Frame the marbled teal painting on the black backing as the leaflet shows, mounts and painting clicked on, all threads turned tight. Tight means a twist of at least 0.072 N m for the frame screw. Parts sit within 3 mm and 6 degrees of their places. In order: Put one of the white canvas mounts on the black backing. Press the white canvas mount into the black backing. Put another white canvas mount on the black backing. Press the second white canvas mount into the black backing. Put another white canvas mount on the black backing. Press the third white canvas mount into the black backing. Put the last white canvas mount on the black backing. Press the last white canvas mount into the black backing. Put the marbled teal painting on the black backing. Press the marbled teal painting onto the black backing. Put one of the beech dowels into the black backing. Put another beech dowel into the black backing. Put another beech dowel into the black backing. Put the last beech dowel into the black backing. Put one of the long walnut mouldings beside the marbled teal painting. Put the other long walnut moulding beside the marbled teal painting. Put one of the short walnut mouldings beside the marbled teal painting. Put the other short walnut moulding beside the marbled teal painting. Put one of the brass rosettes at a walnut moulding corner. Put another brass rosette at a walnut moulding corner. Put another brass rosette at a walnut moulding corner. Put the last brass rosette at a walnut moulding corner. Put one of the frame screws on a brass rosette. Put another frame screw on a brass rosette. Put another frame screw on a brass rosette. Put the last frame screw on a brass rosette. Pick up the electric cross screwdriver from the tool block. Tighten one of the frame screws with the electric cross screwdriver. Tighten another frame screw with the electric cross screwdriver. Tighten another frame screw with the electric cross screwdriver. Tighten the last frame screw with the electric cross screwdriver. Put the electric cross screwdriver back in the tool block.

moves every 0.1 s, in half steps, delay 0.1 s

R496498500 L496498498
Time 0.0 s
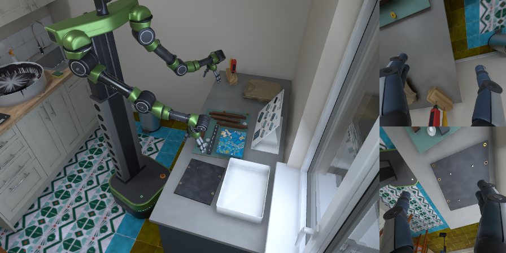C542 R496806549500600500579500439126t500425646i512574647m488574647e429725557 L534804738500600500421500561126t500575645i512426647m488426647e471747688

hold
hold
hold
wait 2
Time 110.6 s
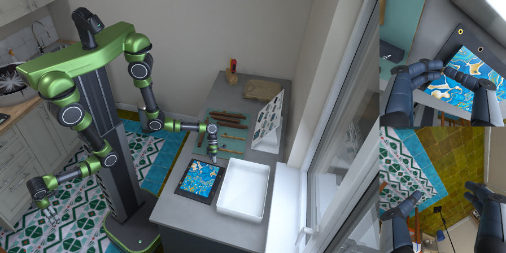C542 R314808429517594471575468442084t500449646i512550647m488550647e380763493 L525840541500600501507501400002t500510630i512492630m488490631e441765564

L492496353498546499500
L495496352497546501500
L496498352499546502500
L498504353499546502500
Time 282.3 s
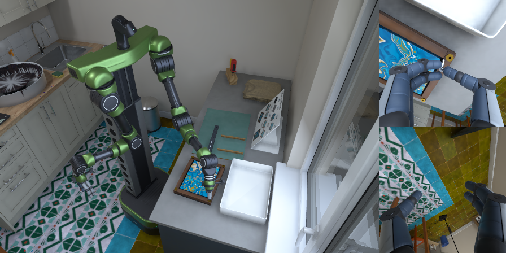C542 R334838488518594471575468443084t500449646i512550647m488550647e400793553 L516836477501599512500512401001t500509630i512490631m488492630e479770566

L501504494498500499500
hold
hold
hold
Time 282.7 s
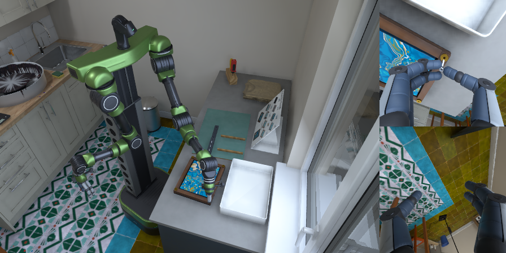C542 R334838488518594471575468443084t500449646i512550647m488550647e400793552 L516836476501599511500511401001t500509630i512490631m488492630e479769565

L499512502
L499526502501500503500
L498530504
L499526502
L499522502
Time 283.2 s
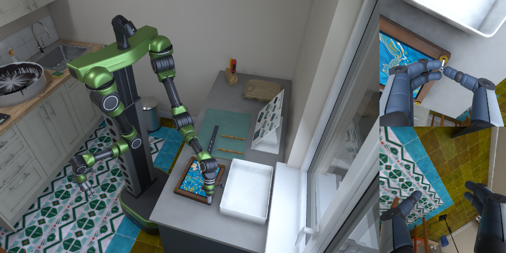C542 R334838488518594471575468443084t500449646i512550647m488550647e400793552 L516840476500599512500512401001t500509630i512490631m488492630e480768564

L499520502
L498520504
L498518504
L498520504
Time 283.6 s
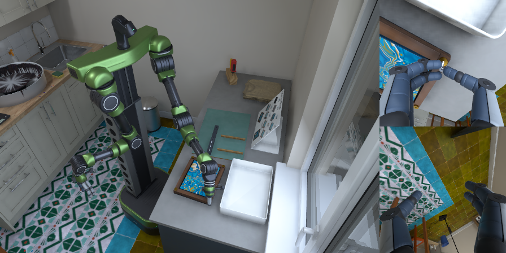C542 R334838488518594471575468443084t500449646i512550647m488550647e400793552 L516843476500599512500512401001t500509630i512490631m488492630e480767563

L499518502
hold
hold
hold
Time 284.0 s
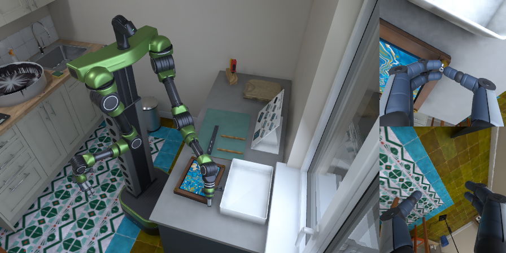C542 R334838488518594471575468443084t500449646i512550647m488550647e400793552 L516846476500599512500512401001t500509630i512490631m488492630e480766563

hold
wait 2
Lt500501500i500499500m500499500
Lt500503500i500497500m500497500
Lt500504500i500496500m500496500
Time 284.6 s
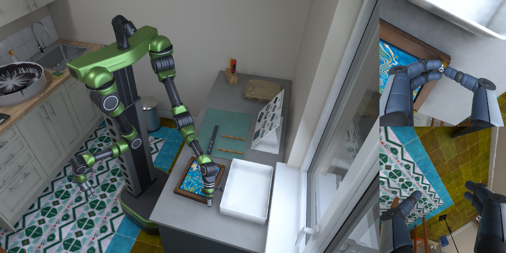C542 R334838488518594471575468443084t500449646i512550647m488550647e400793552 L516846476500599512500512401003t500510630i512489631m488491630e480766563

Lt500505500i500496500m500496500
Li500498500m500497500
Lt500502500
L501496503
L501484503m500499501
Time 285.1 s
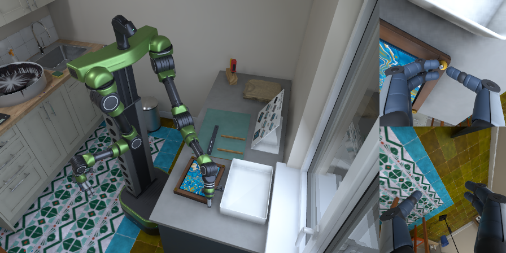C542 R334838488518594471575468443084t500449646i512550647m488550647e400793552 L516846476500599512500512401012t500515630i512486631m488487630e480766563

L501468503
L498454504
L498446504
L498458504
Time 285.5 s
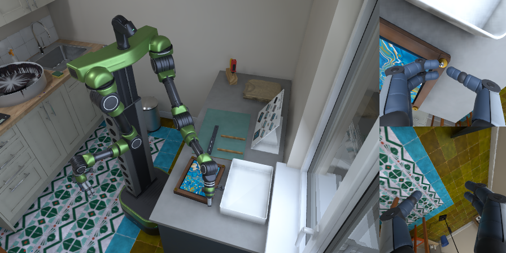C542 R334838488518594471575468443084t500449646i512550647m488550647e400793552 L516842476500599511500511401012t500515630i512486631m488486631e480768564

hold
hold
hold
hold
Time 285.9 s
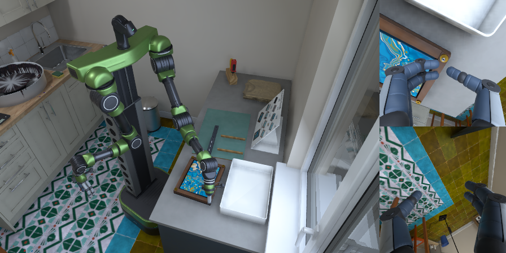C542 R334838488518594471575468443084t500449646i512550647m488550647e400793552 L516838476500599512500512401012t500515630i512486631m488486631e479768565

hold
L502496534t500501500i500499500m500499500
L504496566498500499500
L508498605
L509498630496500500500
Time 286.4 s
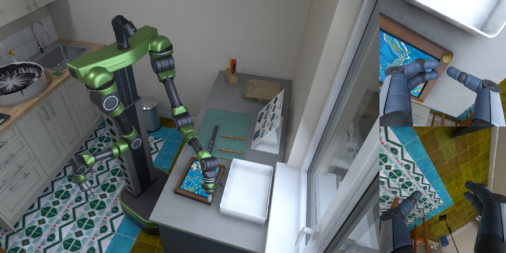C542 R334838488518594471575468443084t500449646i512550647m488550647e400793552 L516838479500599512500512401013t500516630i512485631m488486631e479771568

L511498646
L510498653496500500500
L510498653
L510500653497500501500
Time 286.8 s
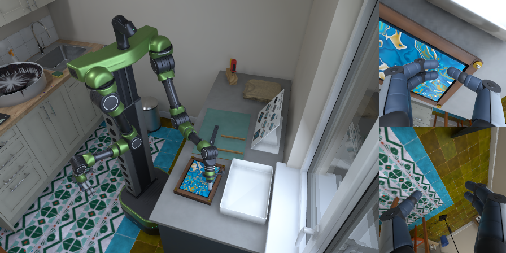C542 R334838488518594471575468443084t500449646i512550647m488550647e400793552 L518837503500600508500508400014t500516630i512485631m488485631e472787591

L510500653497500501500
L510500653497500501500
L510498653498500499500
L510498653498500499500
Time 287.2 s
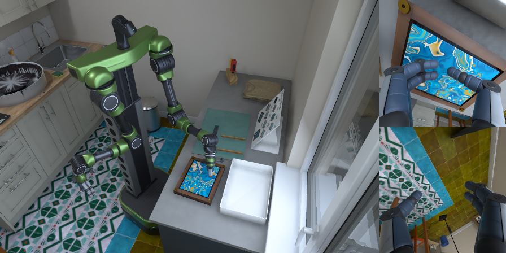C542 R334838488518594471575468443084t500449646i512550647m488550647e400793553 L520837526500600506500506400014t500516630i512485631m488485631e465793608

L511498651498500499500
L511500651497500501500
L511500651497500501500
L509500650497500501500
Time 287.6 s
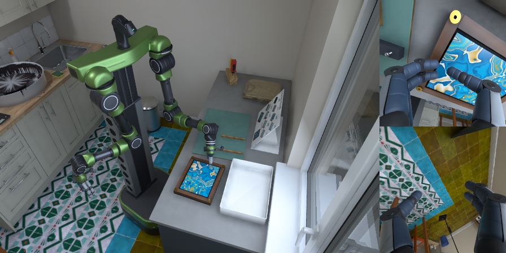C542 R334838488518594471575468443084t500449646i512550647m488550647e400793553 L522837550500600504500504400014t500516630i512485631m488485631e456795621

L509498650496500498500
L509498650
L509498650498500499500
L509500646497500501500
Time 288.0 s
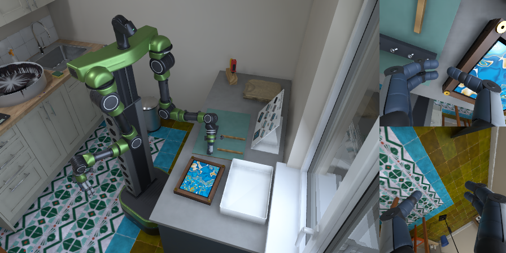C542 R334838488518594471575468443084t500449646i512550647m488550647e400793553 L524837573501600502500502400014t500516630i512485631m488485631e446795627

L508500630
L508500605
L504500571500500500500
hold
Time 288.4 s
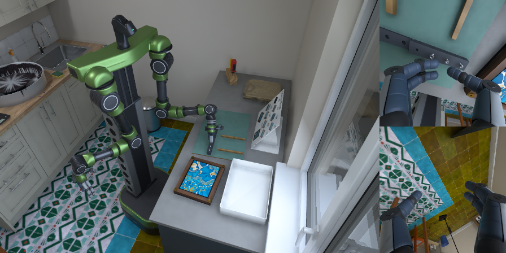C542 R334838488518594471575468443084t500449646i512550647m488550647e400793553 L525837592500600500500500400014t500516630i512485631m488485631e442795626

hold
hold
hold
hold
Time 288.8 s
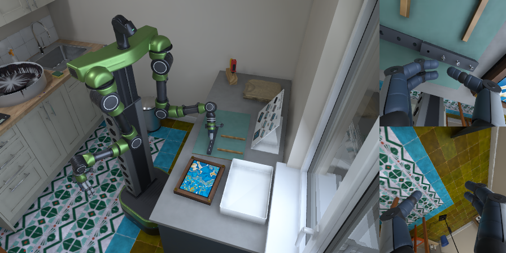C542 R334838488518594471575468443084t500449646i512550647m488550647e400793553 L526837595500600500500500400014t500516630i512485631m488485631e442795626

L500516500
L500534500
L500548500
L499552502
L499544502
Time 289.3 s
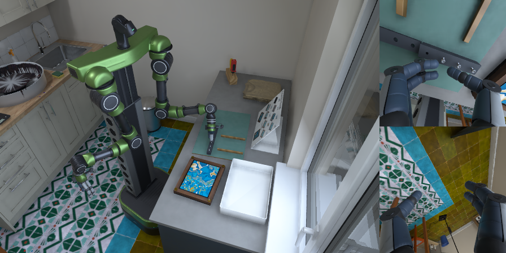C542 R334838488518594471575468443084t500449646i512550647m488550647e400793553 L526842595500600500500500400014t500516630i512485631m488485631e441795626

L499534502
L497522501
hold
hold
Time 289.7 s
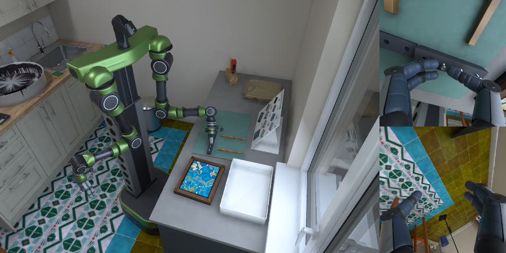C542 R334838488518594471575468443084t500449646i512550647m488550647e400793553 L526847595500600500500500400014t500516630i512485631m488485631e441795626

hold
hold
Lt500495500i500505500m500505500
L500498500
Lt500495500i500505500m500505500
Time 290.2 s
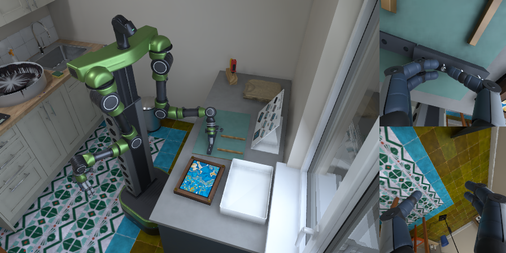C542 R334838488518594471575468443084t500449646i512550647m488550647e400793553 L526848595500600500500500400010t500514630i512487631m488487631e441795626

Lt500495500i500506500m500506500
Lt500495500i500506500m500506500
Lt500499499i500501499m500501499
hold
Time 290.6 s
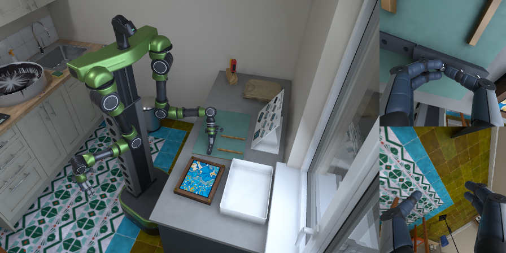C542 R334838488518594471575468443084t500449646i512550647m488550647e400793553 L526848595500600500500500400000t500509630i512491632m488494631e441795626

hold
L499490502
L499474502
L499456502
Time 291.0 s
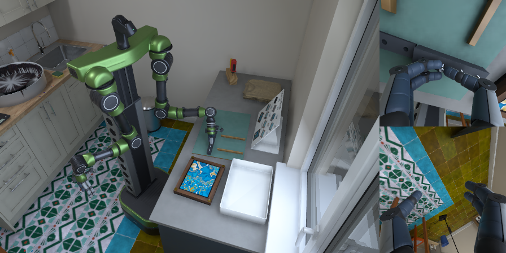C542 R334838488518594471575468443084t500449646i512550647m488550647e400793553 L526847595500600500500500400002t500510629i512490631m488492630e441795626

L500442500
L500444500
hold
L497480501
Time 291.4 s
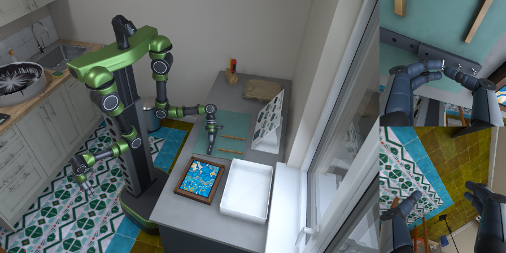C542 R334838488518594471575468443084t500449646i512550647m488550647e400793553 L526839595500600500500500400002t500510629i512490631m488492630e442795626

hold
hold
hold
L487484481502504501500
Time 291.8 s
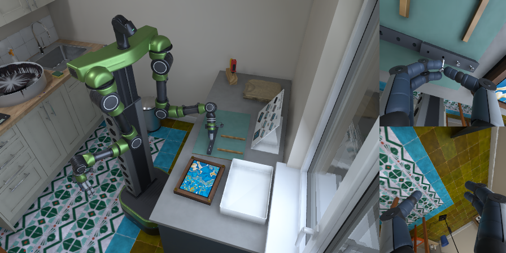C542 R334838488518594471575468443084t500449646i512550647m488550647e400793553 L526838595500600500500500400002t500510629i512490631m488492630e442795626

L471472458502506501500
L453468427504508502500
L436474401504508502500
L428482386502510501500
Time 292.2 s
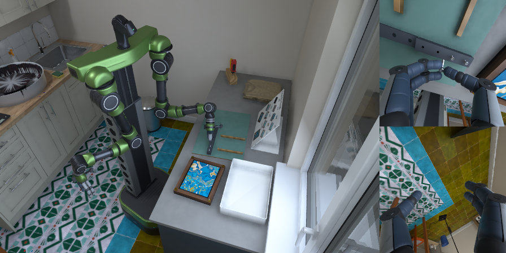C542 R334838488517594471575468443084t500449646i512550647m488550647e400793553 L521834589500600502497502400002t500510629i512490631m488492630e441795628

L422490379501510503500
L421496377501508503500
L420500374501508503500
L420504374501508503500
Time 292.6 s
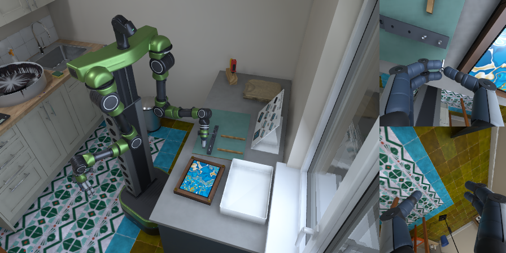C542 R334838488518594471575468443084t500449646i512550647m488550647e400793553 L510833570499600504492504400002t500510629i512490631m488492630e442795631

L423504373501508503500
L423504373501508503500
L425504372501510503500
L424504371502510501500
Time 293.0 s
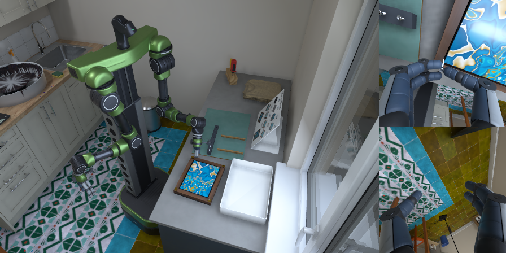C542 R334838488517594471575468443084t500449646i512550647m488550647e400793553 L498833550498600506487506401002t500510629i512490631m488492630e448795628

L424502371502510501500
L424500371502508501500
L424500371499508502500
L425500374499508502500
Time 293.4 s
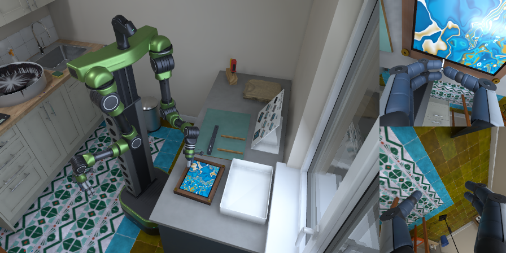C542 R334838488517594471575468443084t500449646i512550647m488550647e400793553 L486834530498600508482508402002t500510629i512490631m488492630e454795617

L425500374501508503500
L424500376501508503500
L426502379502508501500
L434508396502508501500
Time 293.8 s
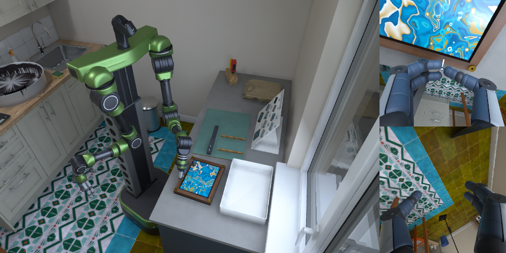C542 R334838488517594471575468443084t500449646i512550647m488550647e400793553 L474834510498600509478508403002t500510629i512490631m488492630e457793602

L446512417502508501500
L465510448
L481506474499504502500
hold
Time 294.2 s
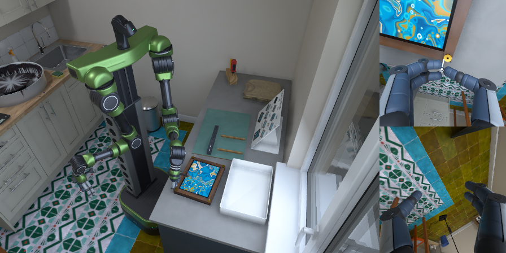C542 R334838488518594471575468443084t500449646i512550647m488550647e400793553 L466836498498599511474510404002t500510629i512490631m488492630e457790592

hold
hold
hold
L501512503
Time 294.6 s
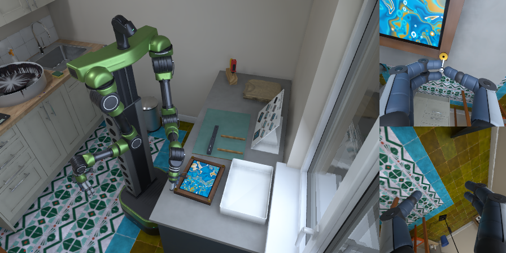C542 R334838488518594471575468443084t500449646i512550647m488550647e400793553 L466836497497599510474509404002t500510629i512490631m488492630e457789592

L502524505502500501500
L502530505
L500528504
L501522503
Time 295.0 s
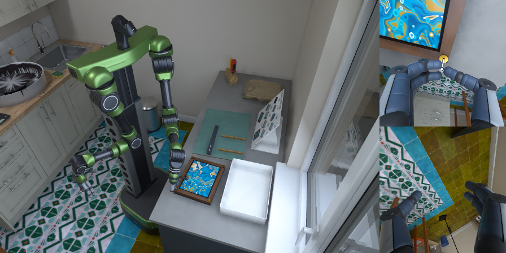C542 R334838488518594471575468443084t500449646i512550647m488550647e400793553 L466840497497599511473510404002t500510629i512490631m488492630e457790592

L498520504
L498520504
L499520502500500500500
L499520502t500497500i500503500m500503500
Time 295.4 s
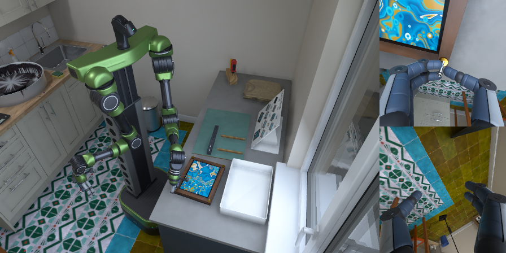C542 R334838488518594471575468443084t500449646i512550647m488550647e400793553 L466844497497599512474510404001t500510629i512490630m488492630e457790592

L501518503t500496500i500505500m500504500
L501512503t500496500
Lt500500501i500501500m500501500
Lt500499500
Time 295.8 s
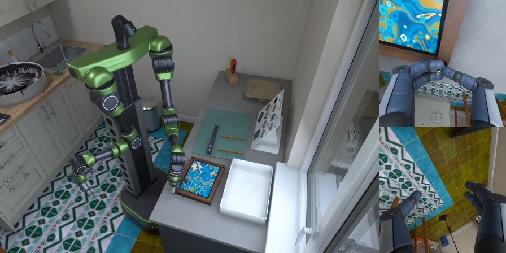C542 R334838488518594471575468443084t500449646i512550647m488550647e400793553 L466846497497599512473511404000t500507629i512494631m488495630e457790592

L498500504i500500499
Li500501500m500501500
hold
Lm500501500
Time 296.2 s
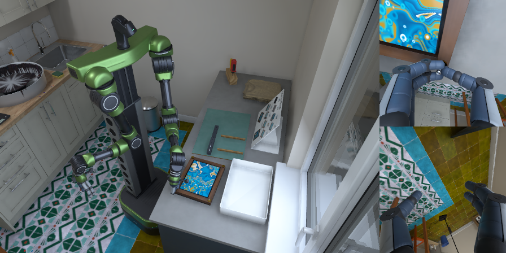C542 R334838488518594471575468443084t500449646i512550647m488550647e400793553 L466846497497599512473510404000t500506629i512494630m488495631e457790592

Lt500501500i500499500m500499500
Lt500505500i500495500m500495500
Lt500508500i500492500m500492500
Lt500508500m500492500
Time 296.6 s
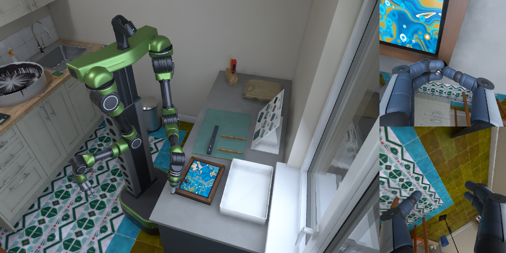C542 R334838488518594471575468443084t500449646i512550647m488550647e400793553 L466846497497599512473510404002t500510629i512491630m488492630e457790592

Li500495500
hold
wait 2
L499488502
L499474502
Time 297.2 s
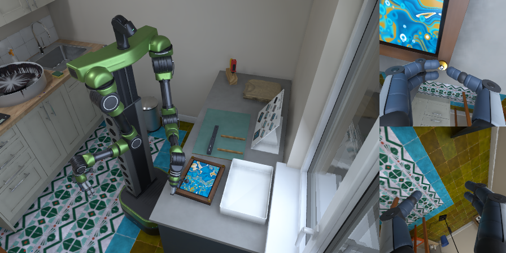C542 R334838488518594471575468443084t500449646i512550647m488550647e400793553 L466846497497599512473510404012t500515629i512486631m488486631e457790592

L499456502
L499446502
L499452502
hold
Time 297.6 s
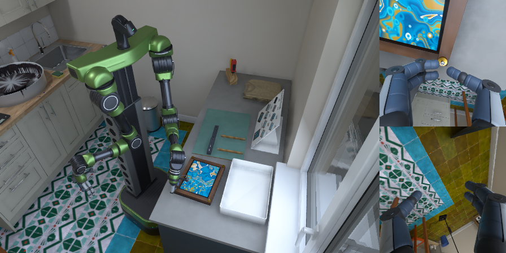C542 R334838488518594471575468443084t500449646i512550647m488550647e400793553 L466840497497599511473510404012t500515629i512486631m488486631e457789592

hold
L501494503
hold
hold
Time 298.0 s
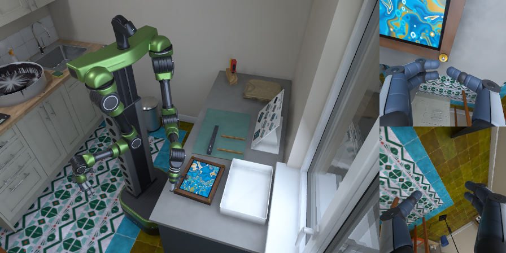C542 R334838488518594471575468443084t500449646i512550647m488550647e400793553 L466838497497599512474510404012t500515629i512486631m488486631e457789592

hold
hold
B500505500
B501516500
B501531500
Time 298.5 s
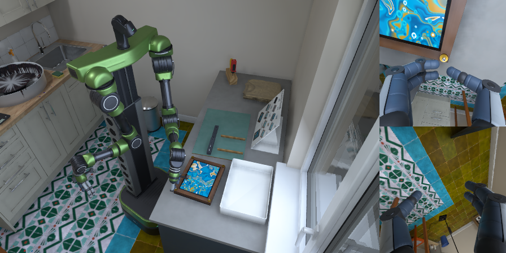C542 R335838489518594471575468442084t500449646i512550647m488550647e400793553 L467838498497599512474511404012t500515629i512486631m488486631e457789592

B502544501
L506498511 B502554501
B503561501
B503563501
